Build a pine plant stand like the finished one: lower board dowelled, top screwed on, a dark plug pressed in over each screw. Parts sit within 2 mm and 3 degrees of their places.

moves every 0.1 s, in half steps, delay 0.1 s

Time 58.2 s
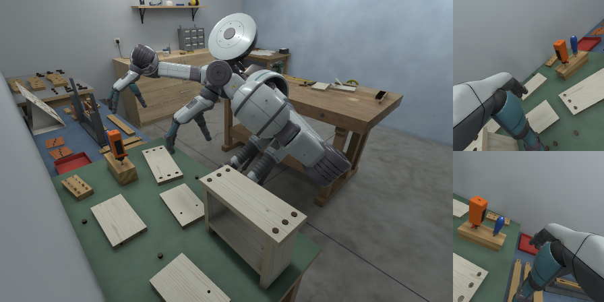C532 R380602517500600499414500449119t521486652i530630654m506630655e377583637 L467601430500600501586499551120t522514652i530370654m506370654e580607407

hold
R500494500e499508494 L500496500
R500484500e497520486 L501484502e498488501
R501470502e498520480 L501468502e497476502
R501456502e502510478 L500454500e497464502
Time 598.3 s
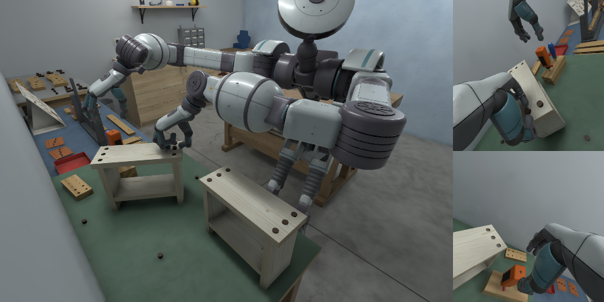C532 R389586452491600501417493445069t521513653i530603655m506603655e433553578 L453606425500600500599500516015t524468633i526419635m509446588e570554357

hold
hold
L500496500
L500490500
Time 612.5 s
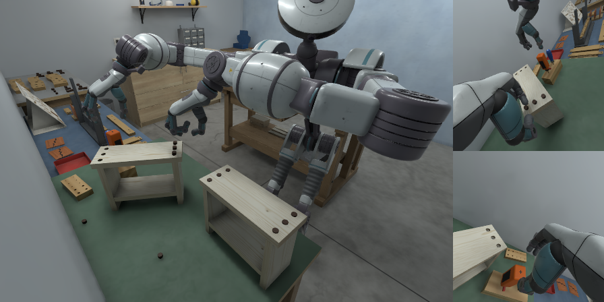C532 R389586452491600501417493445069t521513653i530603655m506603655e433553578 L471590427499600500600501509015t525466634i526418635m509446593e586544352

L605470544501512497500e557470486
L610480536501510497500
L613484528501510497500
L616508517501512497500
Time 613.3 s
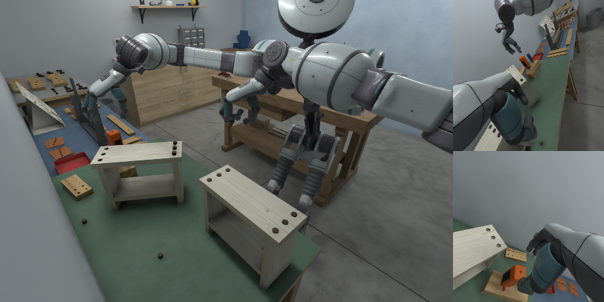C532 R389586452491600501417493445069t521513653i530603655m506603655e433553578 L514590435499600499600501493015t525466634i526418635m509446593e618546345

L534594455502512496500e586570493
L515604453502510499500e569574500
L498606453500510500500e554570502
L485608453500510500500e534570504
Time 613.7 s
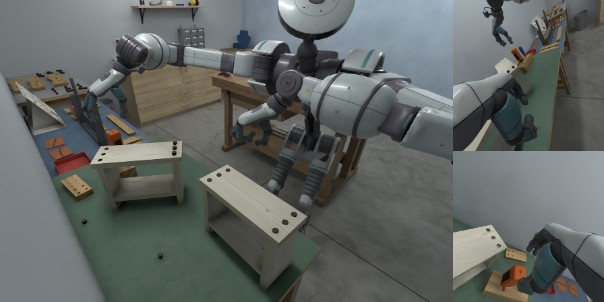C532 R389586452491600501417493445069t521513653i530603655m506603655e433553578 L520610427500600500599500485015t525466634i526418635m509446593e633561344

L472604451500510500500e518560504
L464600453498510501500e506552503
L461594455498510501500e498548504
L461586460498510501500e490542503
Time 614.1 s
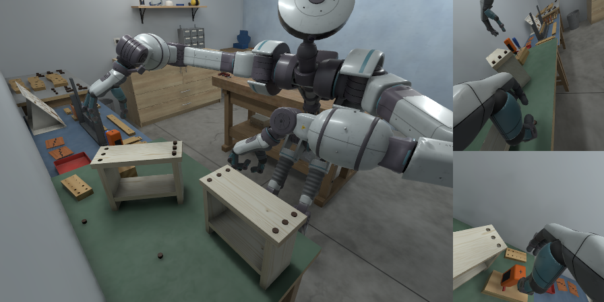C532 R389586452491600501417493445069t521513653i530603655m506603655e433553578 L515631417500600500597500478015t525466634i526418635m509446593e634572345

L467582466500508500500e488538502
L476570477e489532504
L484560488501502502500
L493542495499502503500
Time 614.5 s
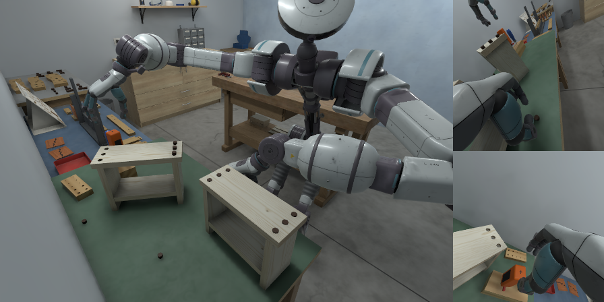C532 R389586452491600501417493445069t521513653i530603655m506603655e433553578 L509647411501600500596499473015t525466634i526418635m509446593e632579346

L499532498
L500514500
hold
L500500500
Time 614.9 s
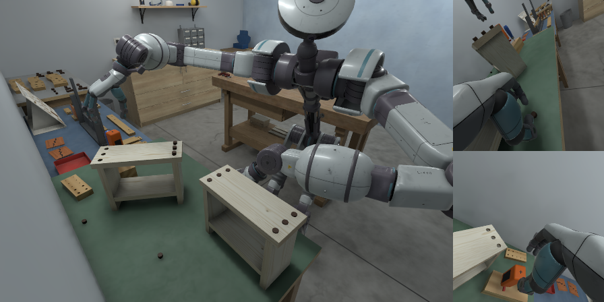C532 R389586452491600501417493445069t521513653i530603655m506603655e433553578 L508652411500600500596500472015t525466634i526418635m509446593e632582346

hold
hold
L500504500
L501508502
L503518501
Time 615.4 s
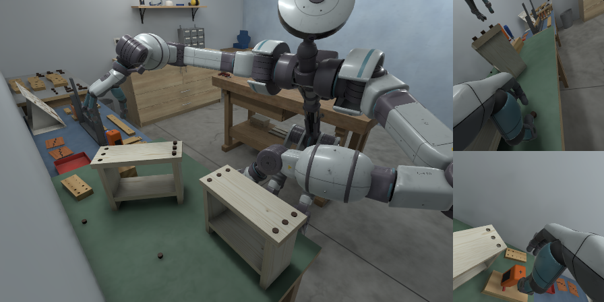C532 R389586452491600501417493445069t521513653i530603655m506603655e433553578 L508653411500600500596500472015t525466634i526418635m509446593e632582347

L503524501
L503528501
L501526502
L500522500
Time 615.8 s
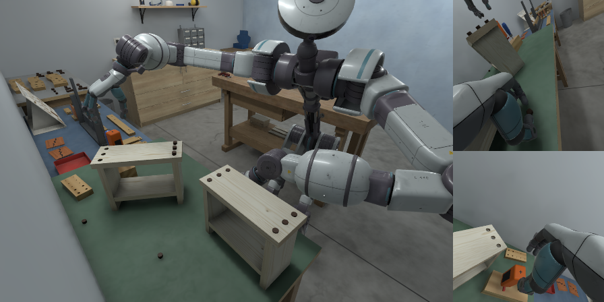C532 R389586452491600501417493445069t521513653i530603655m506603655e433553578 L509659411500600500596500472015t525466634i526418635m509446593e632585347

L499518498
L500512500
L500508500
L501508502
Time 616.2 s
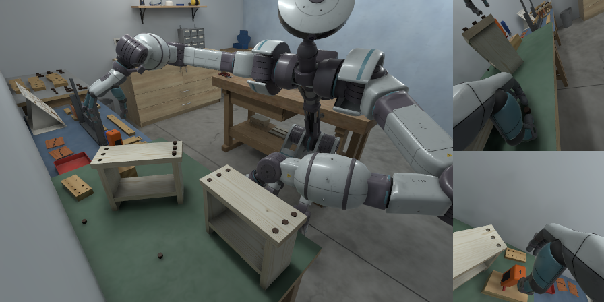C532 R389586452491600501417493445069t521513653i530603655m506603655e433553578 L509661411499600500596501472014t525466633i526418635m509446593e633587348

Lt499499500i499499501
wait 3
L503504501t500497500i500502501
L503502501t500496500i500504501e496492498
L503498501t500496500
L503494501t500497500i500504501
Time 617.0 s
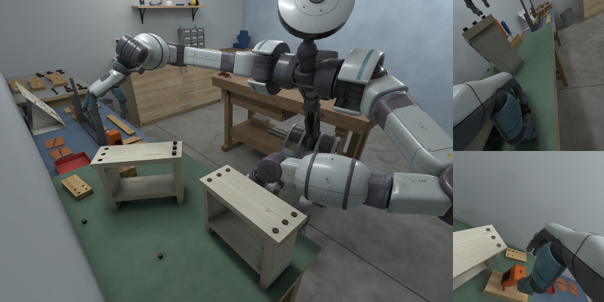C532 R389586452491600501417493445069t521513653i530603655m506603655e433553578 L509660411499600500596501472009t524462633i526422635m509446593e632586347

Li500505500
L500496500i501505500
Lt500497500i501505500
Lt500497500i501505500
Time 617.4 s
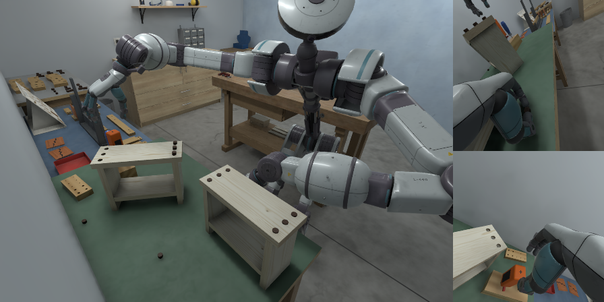C532 R389586452491600501417493445069t521513653i530603655m506603655e433553578 L509660411499600499596500472004t524460633i527427636m509446593e632585347

Lt500500499i500501499
Lt501498498i500502498m500500498
Lm500501496
Lt501496499i501503499
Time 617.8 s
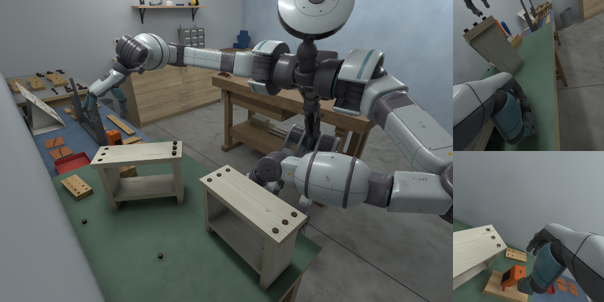C532 R389586452491600501417493445069t521513653i530603655m506603655e433553578 L509660411500600499596500472003t524460633i527428635m509446591e632585347

Lm500500496
R495496503 L500496500m500500496
R489488509 L500492500t500497499i500504499m500500496
R475476521 L500486500m500500496
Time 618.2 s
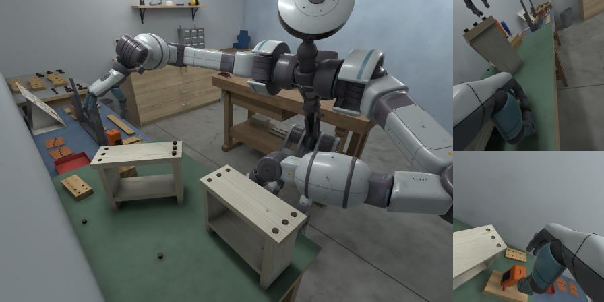C532 R388585453491600501417493445069t521513653i530603655m506603655e433553579 L509659411500600500596500472002t524459633i527428635m509446585e632585347

R464464530 L501480502
R453452538 L502468503m500499497
R448448541 L504454502
R453454538 L506436506
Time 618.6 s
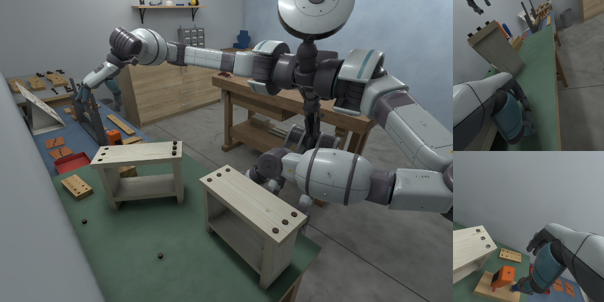C532 R380577459491600501417493445069t521513653i530603655m506603655e434552581 L509654411499600499596500472002t524459633i527429636m509445582e633582346

R462464531 L506420510e496450493
R477476520 L501404513
R486486512 L493392516501498497500
R493496504 L481390515501494497500
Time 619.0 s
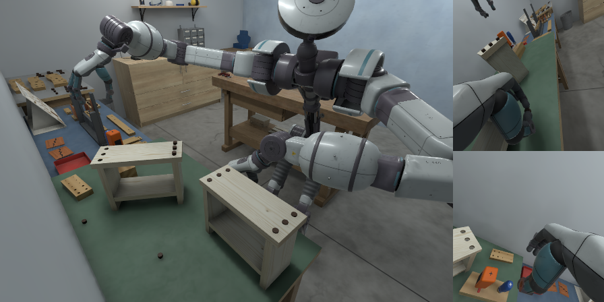C532 R374571465491600501417493445069t521513653i530603655m506603655e435552582 L510637413499600499596501472002t524459633i527429636m509445581e632572345

L468388513500490500500e456440495
L453394510500488500500e442438496
L441400510500488500500e433440499
L427410509502488499500e421446503
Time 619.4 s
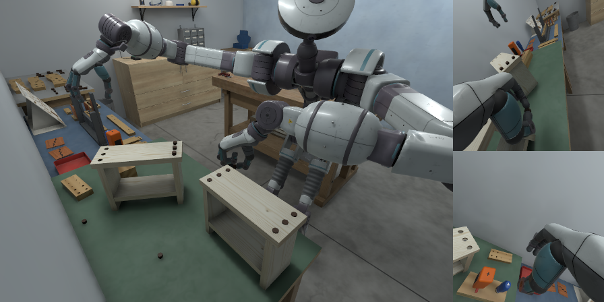C532 R373570465491600501417493445069t521513653i530603655m506603655e435552582 L503614416500600500598500479002t524459633i527429636m509445581e621560344

L416414506500488500500
L407428502499486498500
R500500500 L400434502500486500500
L395446497500486500500
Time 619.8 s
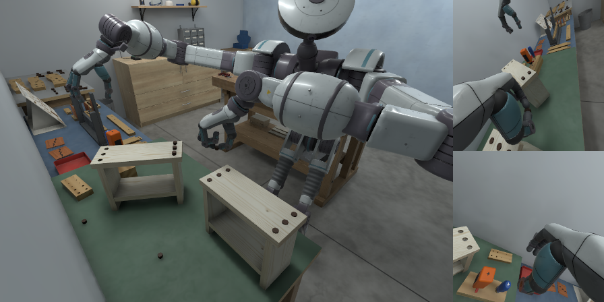C532 R373570465491600501417493445069t521513653i530603655m506603655e435552582 L485598417501600500599499489002t524459633i527429636m509445581e602550347

L392454497499486503500e407466527
L387462495499486503500e408468532
L386466493499488503500
L382476491498488501500
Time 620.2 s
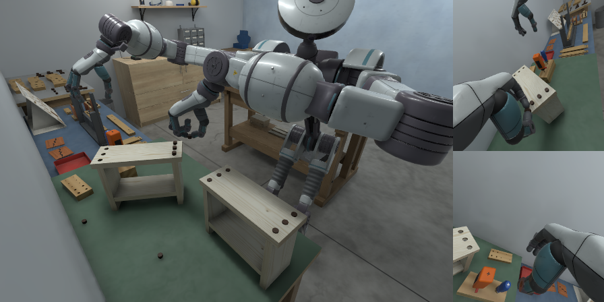C532 R373570465491600501417493445069t521513653i530603655m506603655e435551583 L460587416501600500600499499002t524459633i527429636m509445581e582544353

L381484489498486501500
L380488487499486503500e411490546
L381492485499486503500e413492549
Re500500500 L382500482498486504500e415496553
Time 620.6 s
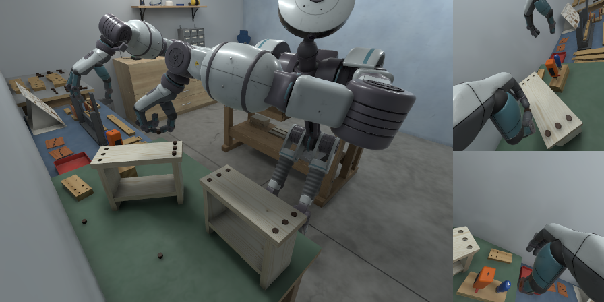C532 R373571465491600501417493445069t521513653i530603655m506603655e435552582 L439585414502600501600498507002t524459633i527429636m509445581e563542363

L382504482498488504500e418498558
Re501490502 L382508477498492504500
L387522475499494503500
L396536471
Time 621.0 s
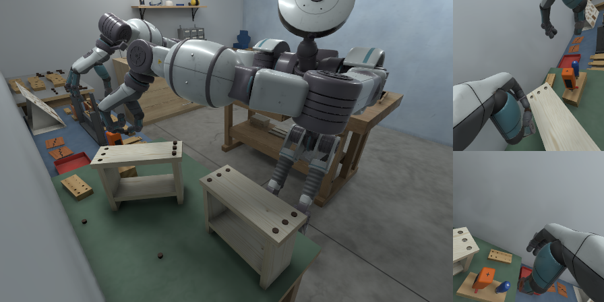C532 R373571465491600501417493445069t521513653i530603655m506603655e435552582 L412587410502600501599498515002t524459633i527429636m509445581e545544376

L407528470e440514557
L435538475e457518543
L459540480
L480546489
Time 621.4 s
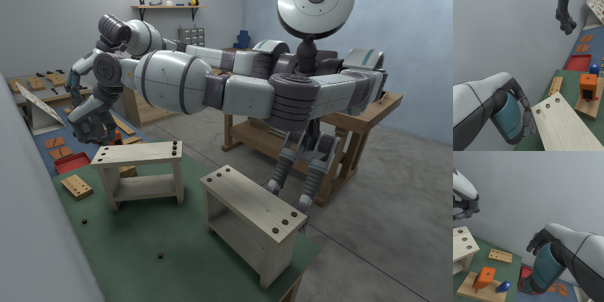C532 R373570465491600501417493445069t521513653i530603655m506603655e435551583 L397593405501600501599498515002t524459633i527429636m509445581e535548385

L492546493
L498536497
L500522496
L502510499
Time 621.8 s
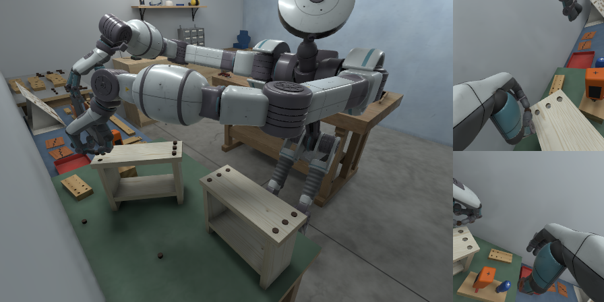C532 R373570465491600501417493445069t521513653i530603655m506603655e435551583 L396600404500600500599500515002t524459633i527429636m509445581e535552385

hold
hold
hold
hold
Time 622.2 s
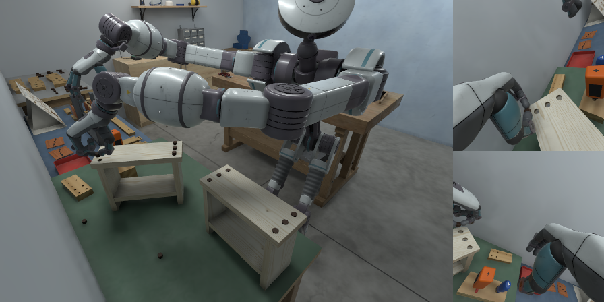C532 R373570465491600501417493445069t521513653i530603655m506603655e435551583 L396601404500600500599500515002t524459633i527429636m509445581e535553385

L498504504
L498506508
L498510513
L496514514
L496516514
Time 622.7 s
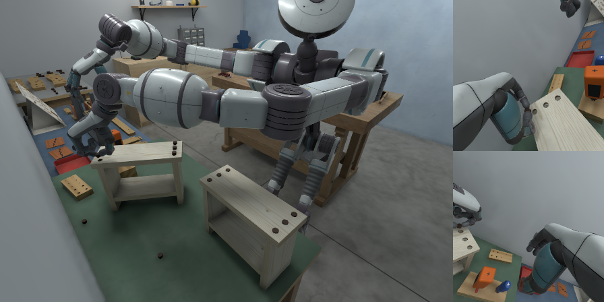C532 R373570465491600501417493445069t521513653i530603655m506603655e435551583 L396602406500600500599500516002t524459633i527429636m509445581e534554386

L496516509
L498514504
L500512500
L500508500
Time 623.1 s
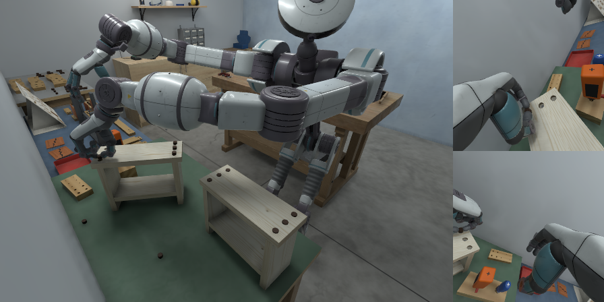C532 R373570465491600501417493445069t521513653i530603655m506603655e435551583 L395605408500600500599500515002t524459633i527429636m509445581e534555387

L499506498
hold
hold
hold
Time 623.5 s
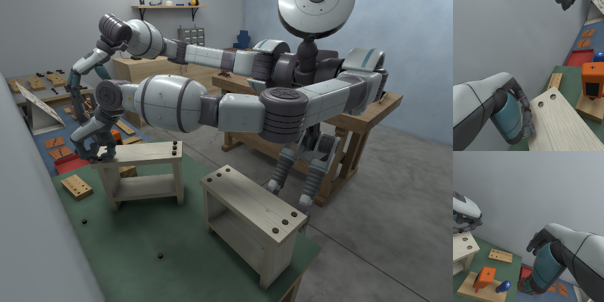C532 R373570465491600501417493445069t521513653i530603655m506603655e435551583 L395606407500600500599500516002t524459633i527429636m509445581e534556387

Lt500496500i501504498
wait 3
Lt500498499
Lt500499500i500501500
Lt500501500i500499500
hold
Lt500501500i500499500
Lt500502500i500499500
Lt500504500i499497500
Lt500508500i499492499m500500503
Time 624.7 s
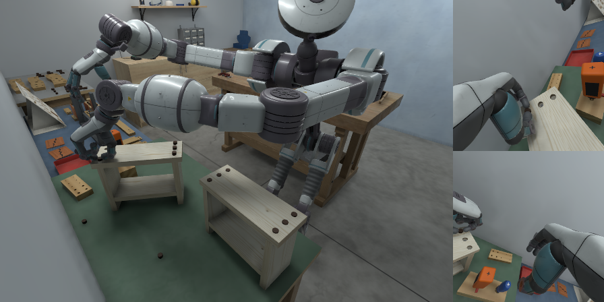C532 R373570465491600501417493445069t521513653i530603655m506603655e435551583 L395606408500600500599500515005t524461633i527426636m509445581e534556387

Lt501508500i499491499m500500507
Lt500504500m500500508
Lt500499500m500500507
hold
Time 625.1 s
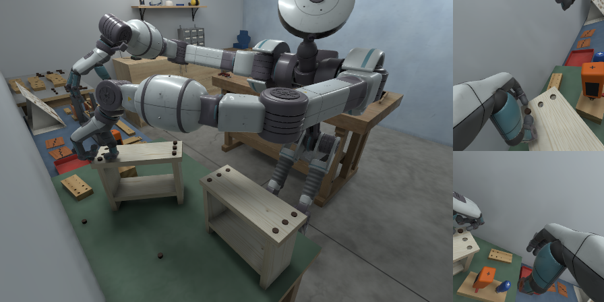C532 R373570465491600501417493445069t521513653i530603655m506603655e435551583 L395606408500600500599500515015t524466633i526418635m509446591e534556387

Lm500500503
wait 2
R509500500500498500500 L500496500
R521502497502494499500 L500490500
R545504495501488497500 L501480502e500482500
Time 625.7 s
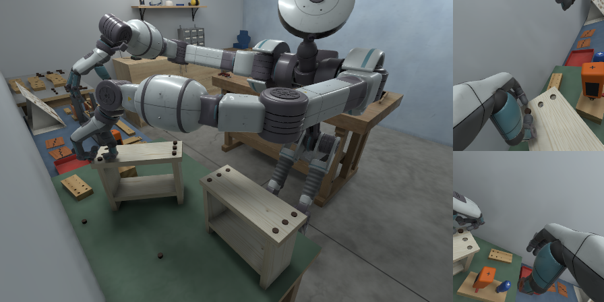C532 R374570465491600501417493445069t521513653i530603655m506603655e435551583 L395606407500600500599500515014t524466633i526418635m509446593e534556387

R569504491500484496500 L503470501
R589504491500478496500 L512458498500498500500
R605506486500474496500 L526450492
R614508486500472496500 L549452481500496500500
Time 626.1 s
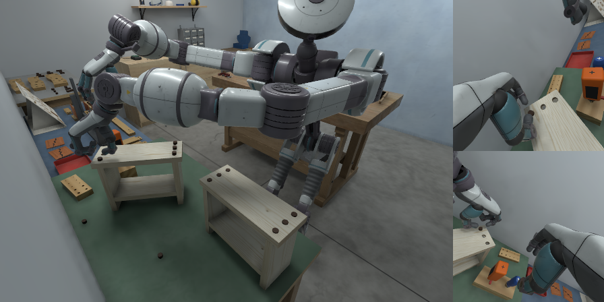C532 R392572463493600500426495433069t521513653i530603655m506603655e437553587 L397598407500600500599500516014t524466633i526418635m509446593e535551385

R619508483502470495500 L570456474500494500500e561466442
R619508483501470493500 L591466467500492500500
R619508483501470493500 L604472464499492498500
R614510486501472493500 L610482463501492497500e595486428
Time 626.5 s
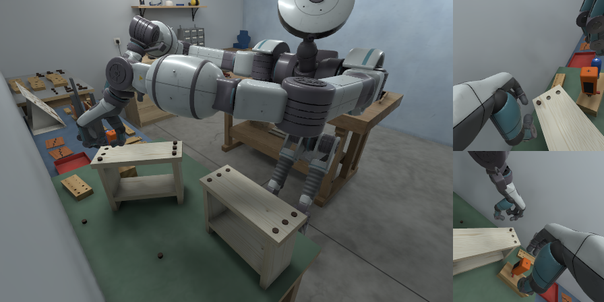C532 R413573459496600499440497420069t521513653i530603655m506603655e439553590 L412591402499600499598501521014t524466633i526417635m509446593e550545371

R607508486501474493500 L610484463501492497500e596484434
R593508486501476493500 L610488463501492497500e599486439
R578504488501480493500 L610488463501492497500e600488446
R557502491500486496500 L612490462502490496500e599492451
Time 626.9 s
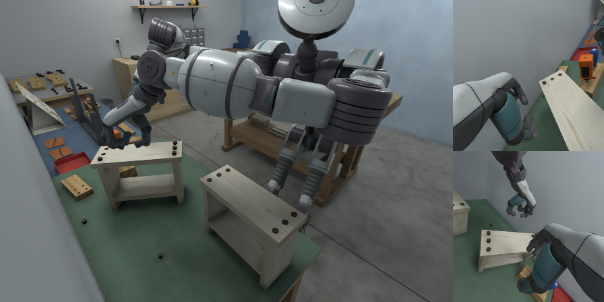C532 R434575457499600499455499411069t521513653i530603655m506603655e439553590 L434587394499600499597501526014t524466633i526417635m509446593e570542359

R536502495501490497500 L612492462502490496500e599496455
R518504499e499500498 L612496462501492497500e603498458
L610490463501492497500e607492465
R499496498499500498500 L610488463501492497500e603494471
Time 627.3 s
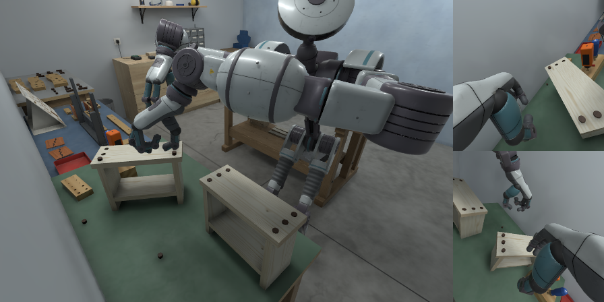C532 R441575456500600499460499408069t521513653i530603655m506603655e438552589 L457585387499600499595501532014t524466633i526417635m509446593e592541350

L612498462501492497500e604502476
L612496462501492497500e608500480
L612492462501490497500e611498485
L612496462501490497500e611504490
